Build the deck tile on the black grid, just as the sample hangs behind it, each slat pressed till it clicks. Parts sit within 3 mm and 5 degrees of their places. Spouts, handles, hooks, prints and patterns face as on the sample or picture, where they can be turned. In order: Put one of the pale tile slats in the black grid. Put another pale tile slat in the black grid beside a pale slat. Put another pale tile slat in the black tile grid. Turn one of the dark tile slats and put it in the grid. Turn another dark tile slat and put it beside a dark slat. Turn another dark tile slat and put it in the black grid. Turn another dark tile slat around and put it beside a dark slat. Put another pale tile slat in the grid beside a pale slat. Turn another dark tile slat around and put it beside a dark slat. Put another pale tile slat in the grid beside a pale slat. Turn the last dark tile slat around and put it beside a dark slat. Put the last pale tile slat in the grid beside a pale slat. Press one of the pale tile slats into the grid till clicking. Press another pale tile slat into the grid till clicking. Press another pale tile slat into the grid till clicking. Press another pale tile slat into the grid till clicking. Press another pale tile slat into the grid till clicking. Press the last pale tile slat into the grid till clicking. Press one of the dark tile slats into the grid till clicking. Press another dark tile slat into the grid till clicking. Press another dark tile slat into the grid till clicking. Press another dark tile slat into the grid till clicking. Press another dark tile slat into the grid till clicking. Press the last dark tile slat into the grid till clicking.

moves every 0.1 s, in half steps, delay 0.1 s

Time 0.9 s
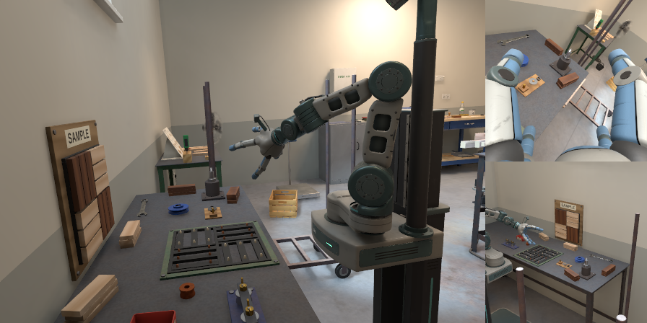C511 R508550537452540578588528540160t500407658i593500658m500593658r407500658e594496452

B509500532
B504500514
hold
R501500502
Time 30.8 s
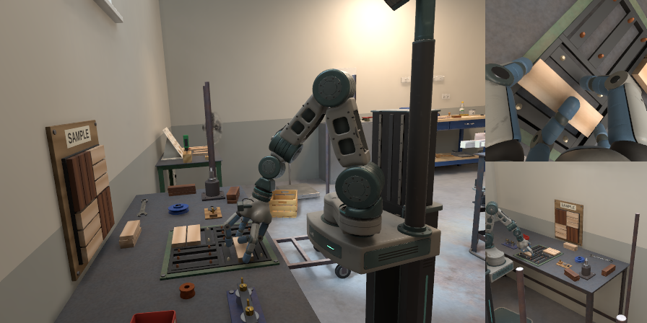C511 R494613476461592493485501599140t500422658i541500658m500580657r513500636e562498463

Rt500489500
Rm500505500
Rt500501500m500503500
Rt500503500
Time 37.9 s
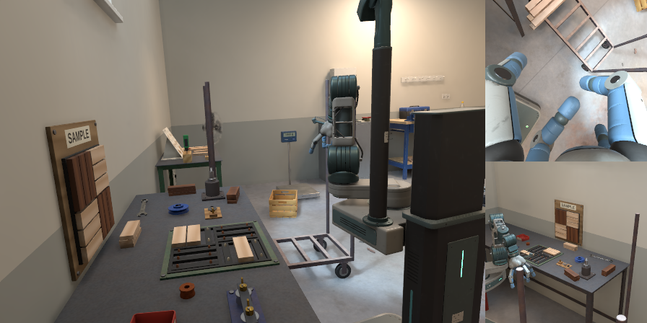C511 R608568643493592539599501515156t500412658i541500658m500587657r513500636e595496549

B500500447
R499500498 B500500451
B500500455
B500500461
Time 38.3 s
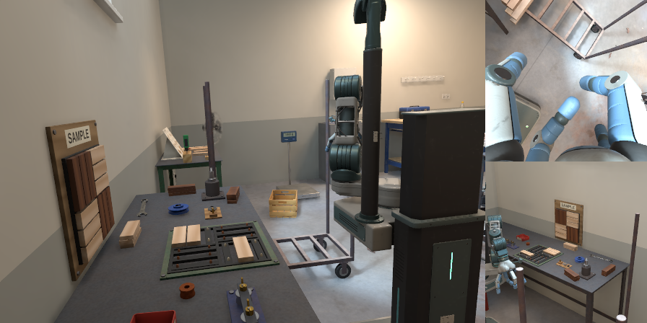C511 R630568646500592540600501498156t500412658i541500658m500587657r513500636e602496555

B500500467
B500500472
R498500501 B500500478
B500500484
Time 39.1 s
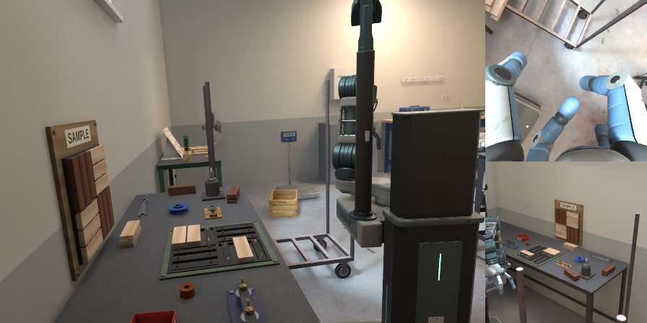C511 R648568645506592540599501484156t500412658i541500658m500587657r513500636e608496559

B507500517
B511500525
B514500533
R498502501 B518501540
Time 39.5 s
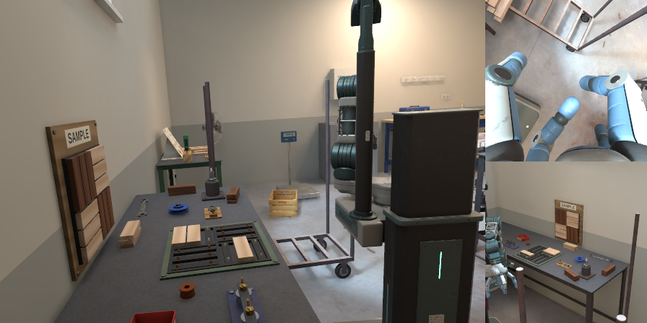C511 R642568648504592540599501488156t500412658i541500658m500587657r513500636e606496561

B521501546
R497500500500498500500 B524501551
B526501556
B528502563
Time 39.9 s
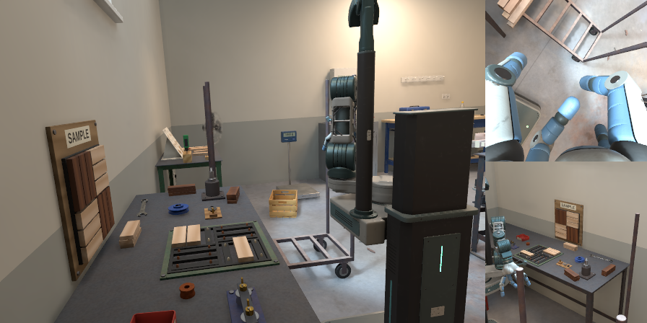C511 R623568657498592540600501502156t500412658i541500658m500587657r513500636e599496565

B531502568
R498500501 B533502571
B534502573
B536503578
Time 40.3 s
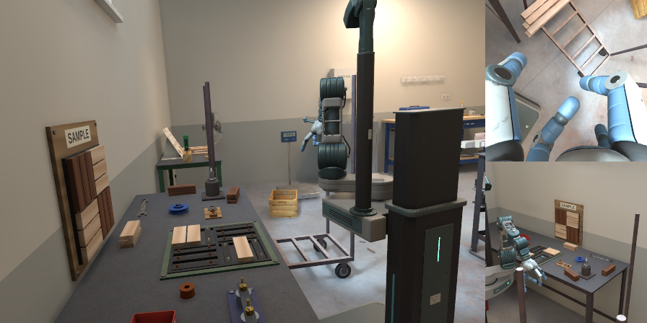C511 R593568664490592539597501523156t500412658i541500658m500587657r513500636e588496570

B537503581
B538503582
B538503582
B538503583
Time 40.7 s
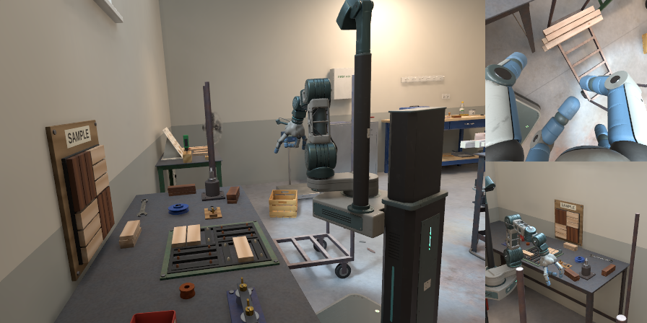C511 R556568666481592535589501546156t500412658i541500658m500587657r513500636e574496572

R499500498 B538503583
B538503581
B538503580
B536503578
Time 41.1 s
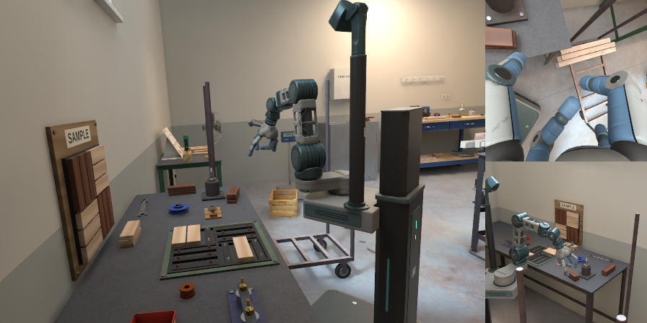C511 R518568657473592529575501566156t500412658i541500658m500587657r513500636e560496571

B535503575
B533503570
B531503565
R501500502 B529502561
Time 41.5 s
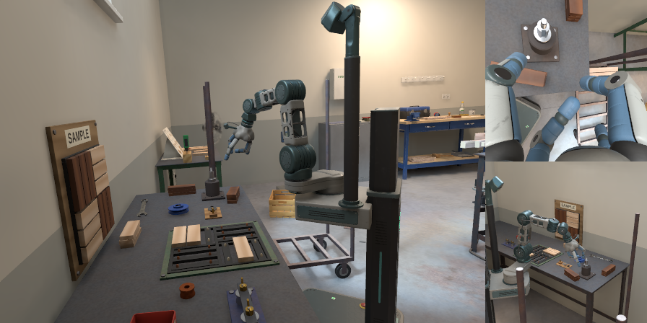C511 R487568641467592522557501582156t500412658i541500658m500587657r513500636e547496567

B526502555
B524502551
B521502545
B518502538
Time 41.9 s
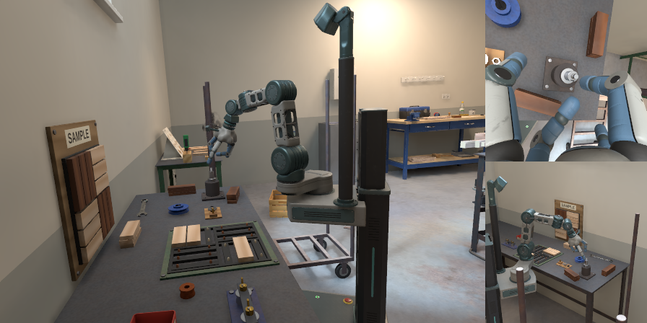C511 R466568624463592516542501591156t500412658i541500658m500587657r513500636e537496562

R501500502 B515501531
B511501525
B508501518
B505501512
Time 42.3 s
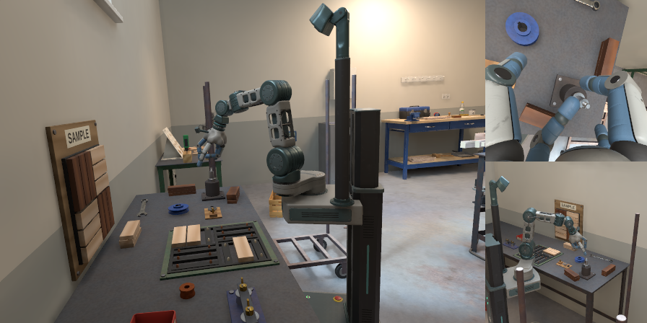C511 R455568614462592512533501594156t500412658i541500658m500587657r513500636e532496559

R501500502
hold
R501498502
hold
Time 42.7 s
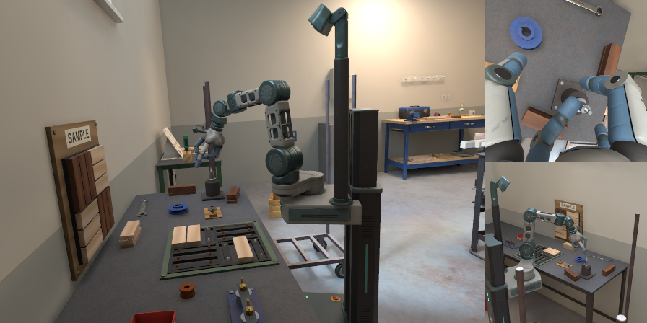C511 R453568612462592512531501595156t500412658i541500658m500587657r513500636e532496558

hold
hold
hold
hold
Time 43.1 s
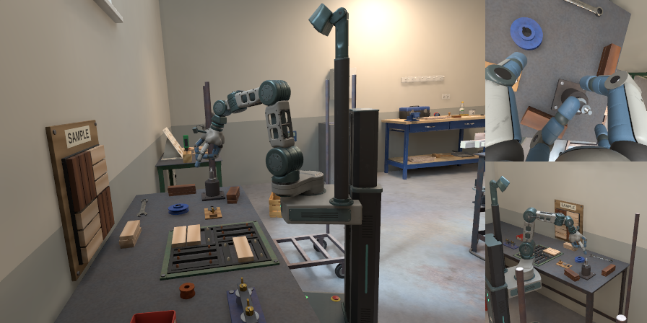C511 R453568612462592512531501595156t500412658i541500658m500587657r513500636e532496558

R518504503 B500500500
R539510509500498500500
R563518515501492502500
R579526519501488504500
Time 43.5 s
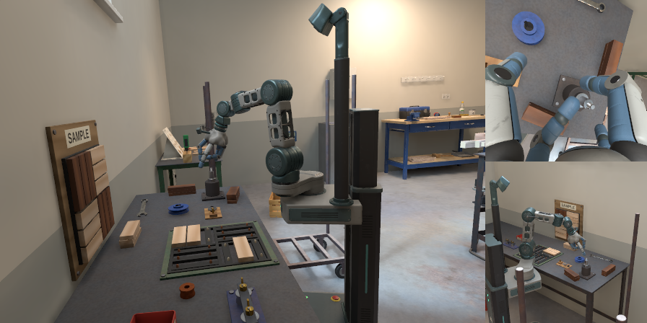C511 R459570612461591511530501596156t500412658i541500658m500587657r513500636e533496557

R591534520501486504500
R592544521503486503500
R582560522501486502500
R565572521500486503500
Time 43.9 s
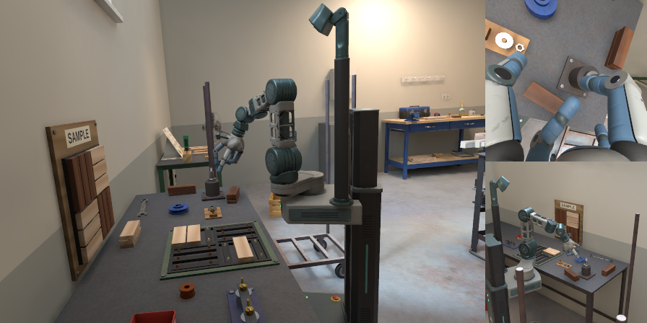C511 R477578616457590509520500598156t500412658i541500658m500587657r513500636e537495553

R539582514500488503500
R516586510501490502500
R500570503
R496548501
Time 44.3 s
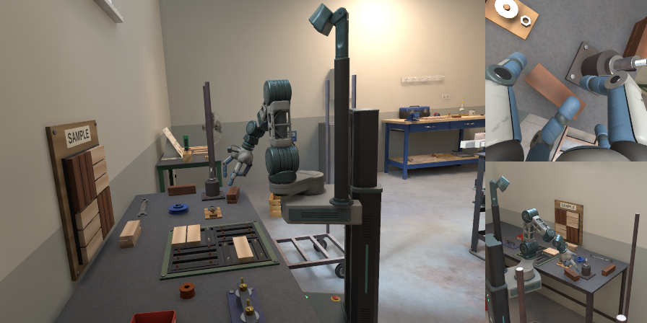C511 R484595619455589505511500599156t500412658i541500658m500587657r513500636e534496561

R497524500
hold
hold
hold
R498518501
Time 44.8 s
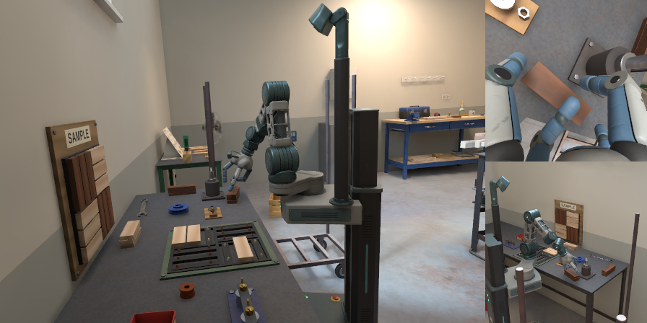C511 R484600619455589505511500599156t500412658i541500658m500587657r513500636e533496566

R498536501500498500500e499510527
R498540501
R500532500
R500518500
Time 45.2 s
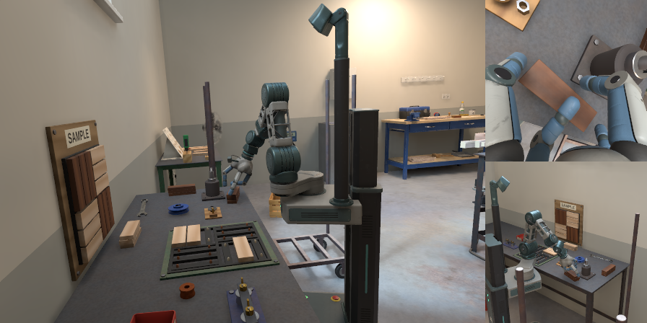C511 R483605619455589505510500599156t500412658i541500658m500587657r513500636e533498570

hold
hold
hold
Rt500509500m500494500
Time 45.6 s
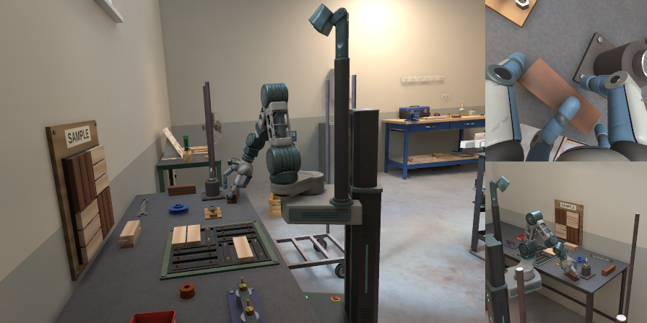C511 R483608619455589505510500599156t500412658i541500658m500587657r513500636e532498572

hold
Rm500494500
Rm500496500
Rt500502499m500495500
Rm500493500
Rt500503499m500491500
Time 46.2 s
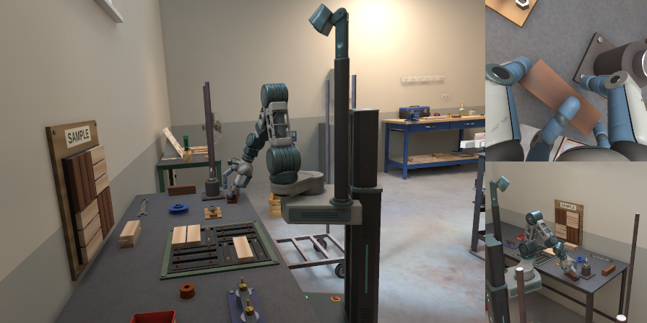C511 R483608619455589505510500599141t500420657i541500658m500581657r513500636e532498572

Rm500490501
Rt500505502
Rt500507503m500491502
hold
hold
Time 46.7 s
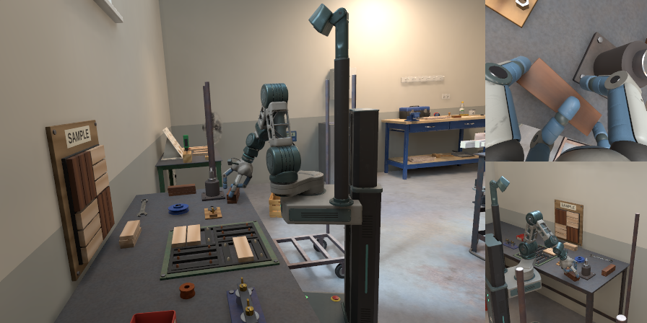C511 R483608619455589505510500599140t500420657i541500658m500579657r513500636e532498572

R496484493
R490468482
R480454462500496500500
R470448444500490500500
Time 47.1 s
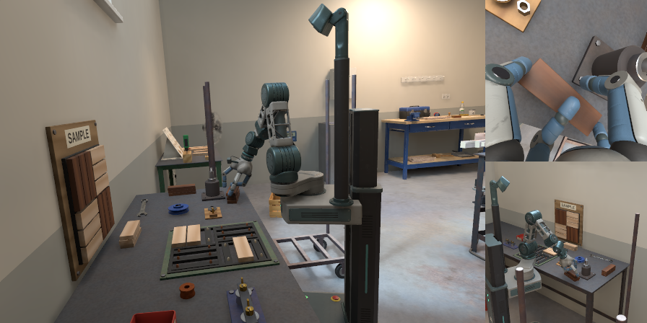C511 R482604618455589505510500599140t500421658i541500658m500579657r513500636e533498568

R463448429500480500500
R461452420500472500500
R461464418499466498500
R462474416497464500500
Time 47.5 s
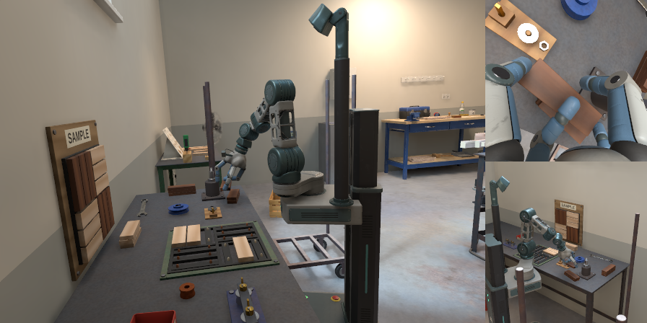C511 R475594603455589499497499600140t500421658i541500658m500579657r513500636e537496556

R464484415498462501500
R467492415500462500500
R468496414500462500500
R468498414498464501500
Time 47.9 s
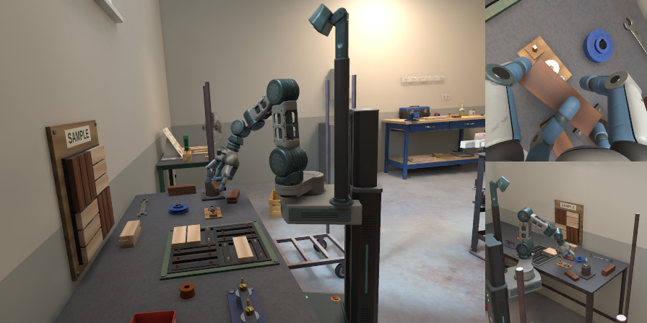C511 R467590585457589487471500596140t500421658i541500658m500579657r513500636e539496552

R471500411498464501500
R474500412498464501500
R476500410498462501500
R478500410500462500500
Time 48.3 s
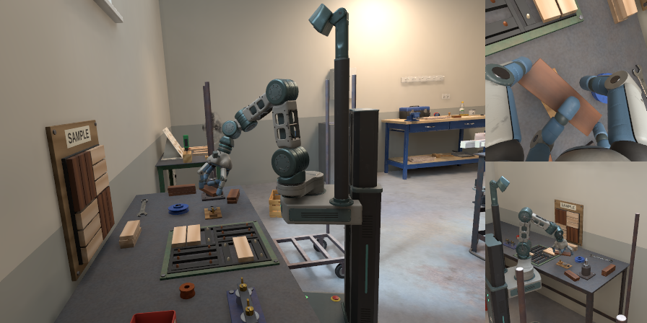C511 R461590566462589476446500584140t500421658i541500658m500579657r513500636e538496552

R480500409500464500500
R481498408498464501500
R481498408498464501500
R484500408498464501500
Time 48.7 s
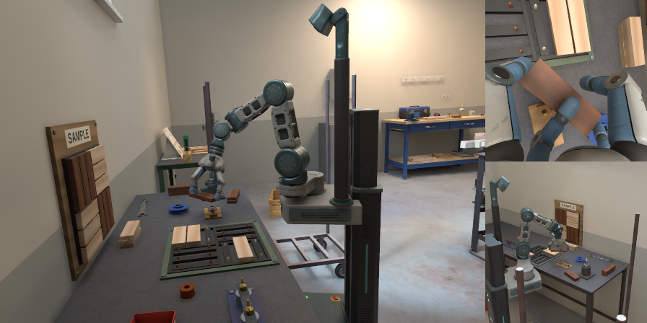C511 R457590546470589467425500567140t500421658i541500658m500579657r513500636e534497551

R489500407498464501500
R490498408498462501500e471514485
R493498409500462500500
R496502406500464500500
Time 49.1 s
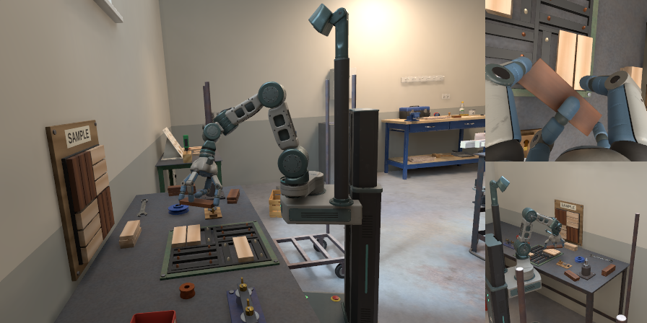C511 R454590526480589459410500544140t500421658i541500658m500579657r513500636e528499549

R494506407498464501500
R497512408498464501500
R501518409498464501500
R503524411498464501500
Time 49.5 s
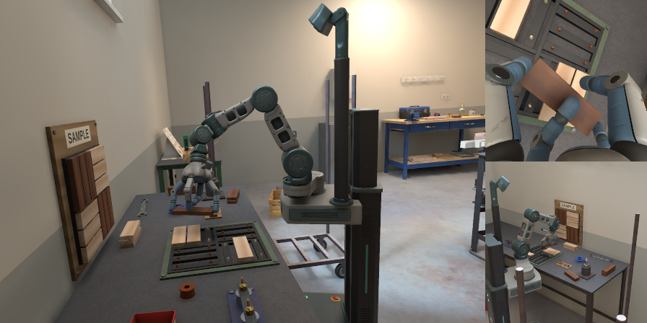C511 R453591506492589456402500518140t500421658i541500658m500579657r513500636e520502545

R504532410498464501500
R506538408498468501500
R508544411498476501500
R509544418500484500500
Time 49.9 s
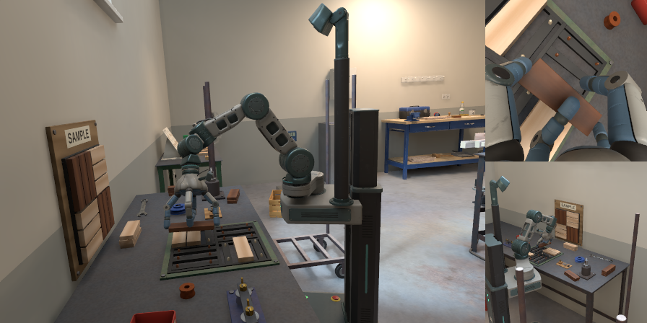C511 R454598487503589455400500492140t500421658i541500658m500579657r513500636e509508538

R508534435
R505524456e498522473
R501512480
hold
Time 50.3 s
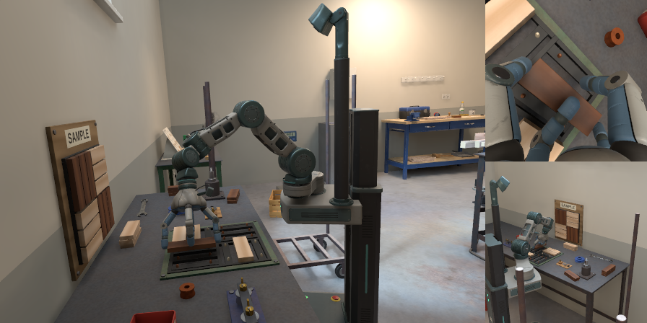C511 R456606473507589456401500485140t500421658i541500658m500579657r513500636e505514530

hold
R500498503498500501500
hold
hold
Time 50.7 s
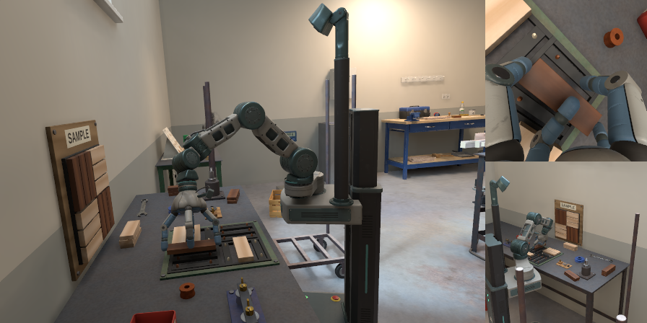C511 R456606472506589455401500485140t500421658i541500658m500579657r513500636e505515530

R504508499
R509518495500498500500
R509522495
R504520499
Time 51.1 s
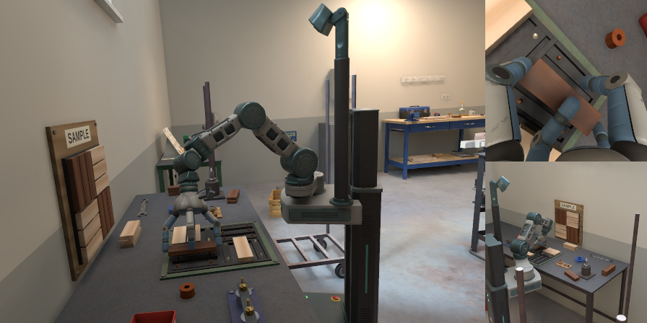C511 R457608472506589455401499485140t500421658i541500658m500579657r513500636e505515529

R501518502
R501514502
R502508499
hold
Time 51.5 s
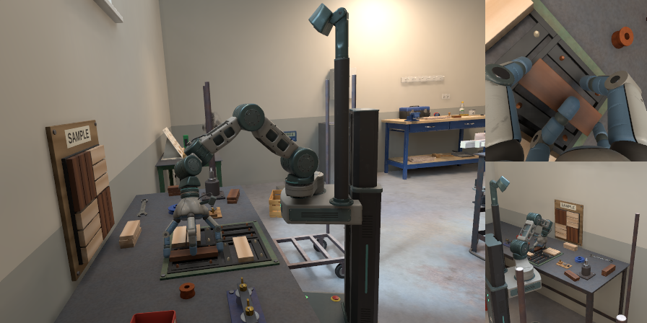C511 R457612471507589455401499484140t500421658i541500658m500579657r513500636e505517528

hold
hold
Rt500489500m500505501
Rm500503501
Rt500488499m500503501
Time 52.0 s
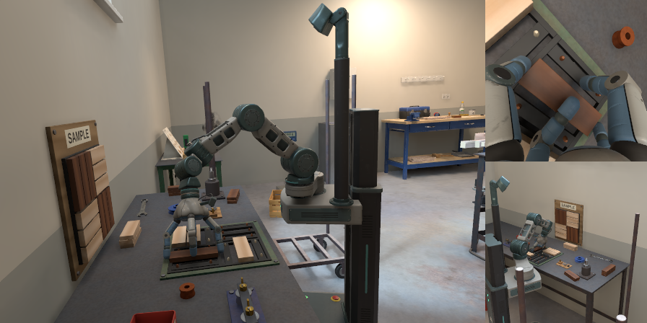C511 R457612471507589455401499484147t500415658i541500658m500581658r513500636e505517528

Rt500498500m500505500
Rt500503500
hold
hold
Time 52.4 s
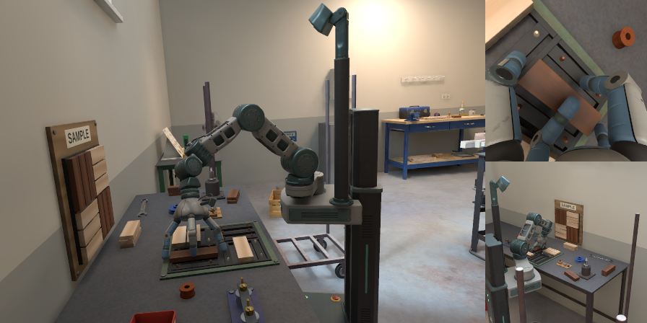C511 R457612471507589455401499484156t500411658i541500658m500587658r513500636e505517528

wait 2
R500484506
R497464515
R496446538500502500500
R493436559502508499500
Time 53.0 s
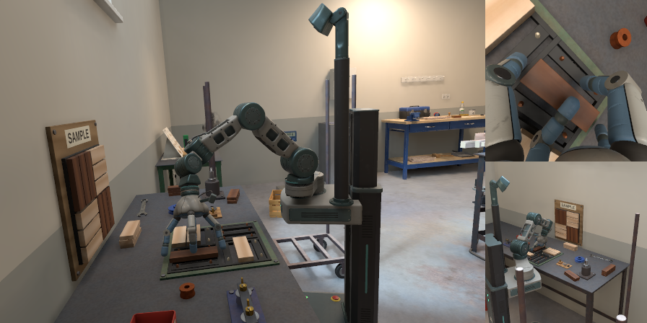C511 R457609472507589455401499484156t500413658i541500658m500587658r513500636e506515530

R492430573502518499500
R491432582500526500500
R494442585500532500500
R493452587502536499500
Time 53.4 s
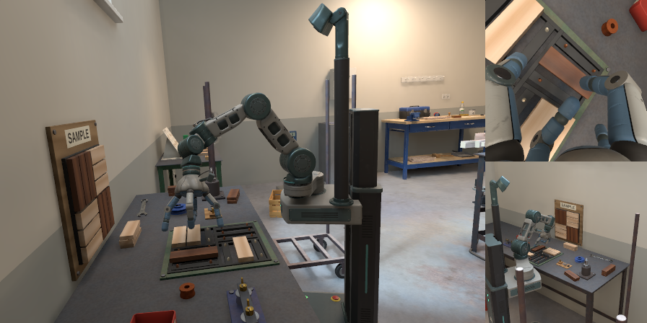C511 R455595487501589455400499496156t500413658i541500658m500587658r513500636e513506538

R496462590500536497500
R499470593499536498500
R501482597500536500500
R502490598502538499500
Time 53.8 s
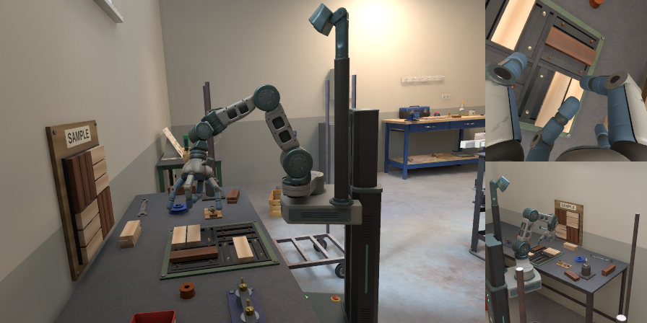C511 R454586506489589456403500523156t500413658i541500658m500587658r513500636e524500545

R502496598502538499500
R505498598502536499500
R510500597502536499500
R511500599500536500500
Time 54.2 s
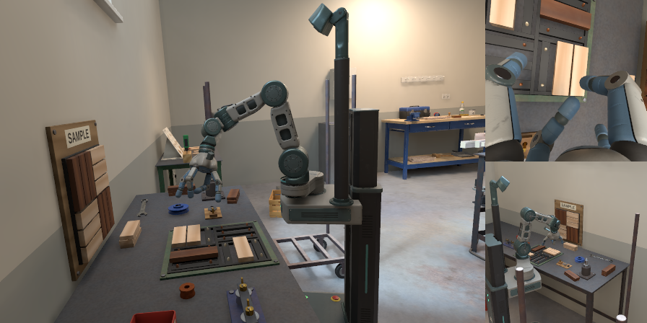C511 R455585527478589460413500548156t500413658i541500658m500587658r513500636e532497549

R512500597500538500500
R515500598502538499500
R520500597502536499500
R521500595502536499500
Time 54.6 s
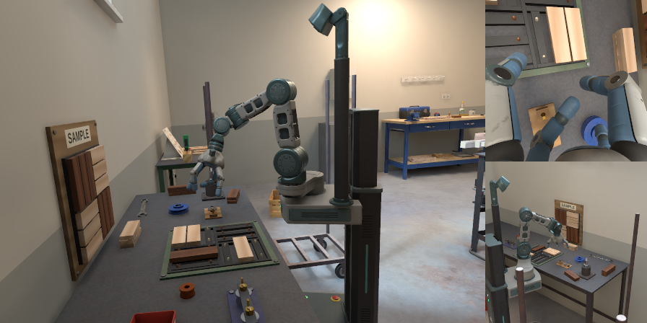C511 R458585548468589468429500571156t500413658i541500658m500587658r513500636e538496550

R521500595502538499500
R524502595502538499500
R527500593500536500500
R530500593500536500500e505500503
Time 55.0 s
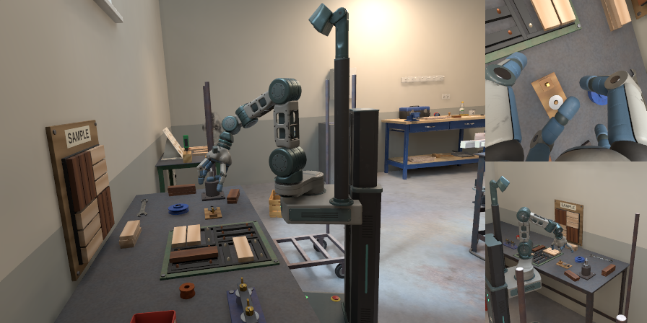C511 R462585568460589478451500587156t500413658i541500658m500587658r513500636e541495549

R531502592502538499500
R536506591502538499500
R533516590502538499500
R534526589500536500500
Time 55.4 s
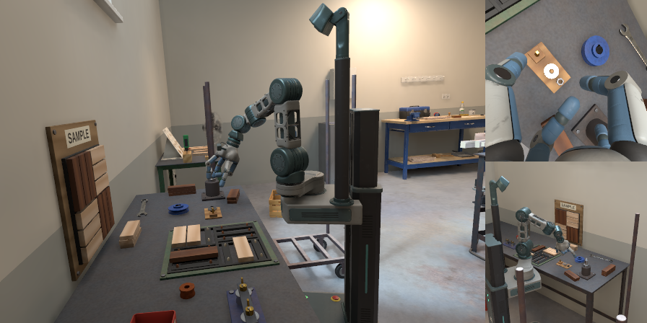C511 R469585588456589489476500597156t500413658i541500658m500587658r513500636e541495550

R538538584500536500500
R538548584502534499500
R537554577502524499500
R536554569502516499500
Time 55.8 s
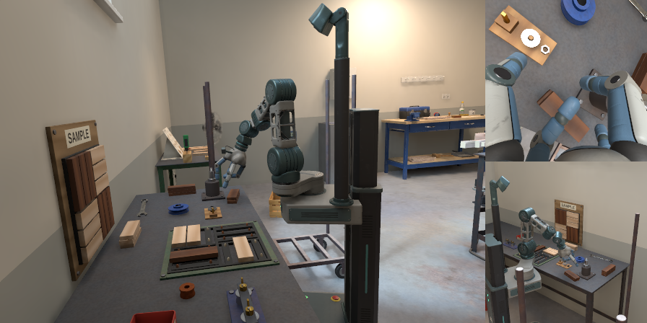C511 R477593607454589501502500600156t500413658i541500658m500587658r513500636e536496556

R527546553
R518532537
R508516519
hold
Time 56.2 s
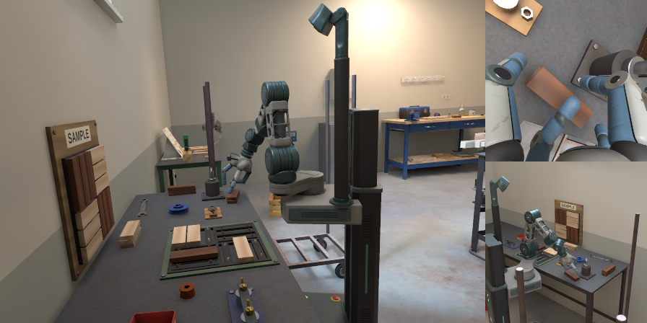C511 R483603619455589504509500600156t500413658i541500658m500587658r513500636e533497568

R500500500
hold
R500504500
R498518504
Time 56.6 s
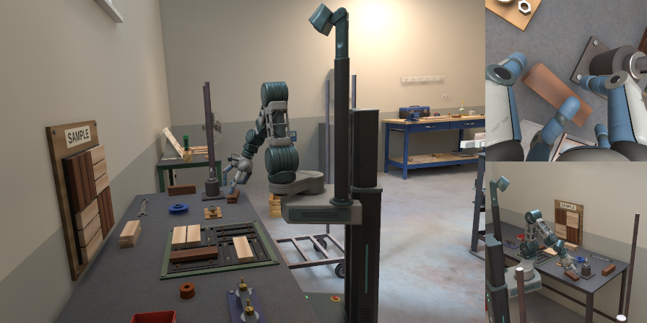C511 R483603619455589504509500600156t500413658i541500658m500587658r513500636e532497569

R499534508
R499538508
R500532503
R500520500
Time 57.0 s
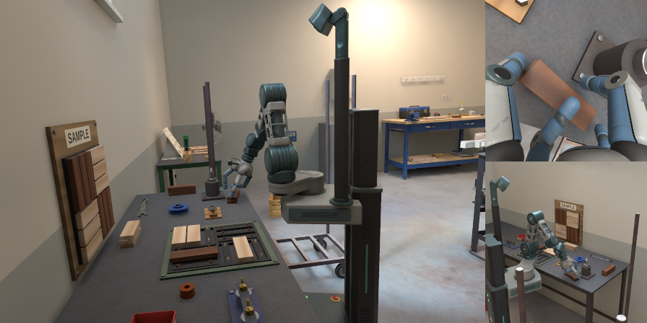C511 R483609621455589504509500600156t500413658i541500658m500587658r513500636e531498574

hold
hold
hold
Rt500509500m500495500
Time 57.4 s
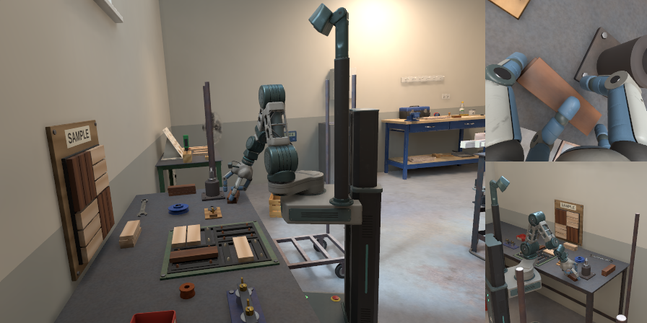C511 R483612621455589504509500600156t500413658i541500658m500587658r513500636e530499577

hold
Rm500495500
Rm500495500
Rm500495500
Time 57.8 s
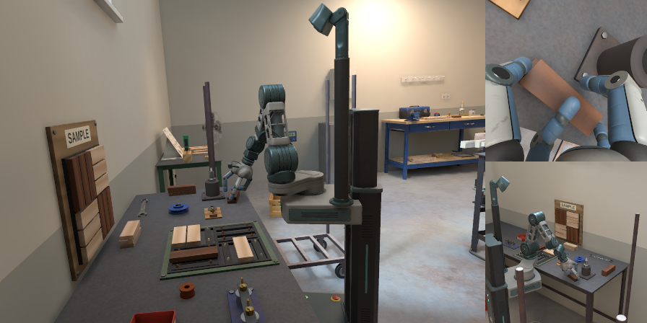C511 R483612621455589504509500600143t500421658i541500658m500583658r513500636e530499577

Rm500494500
Rt500502499m500494499
Rm500493500
Rt500504500m500493500
Rt500506501m500492501
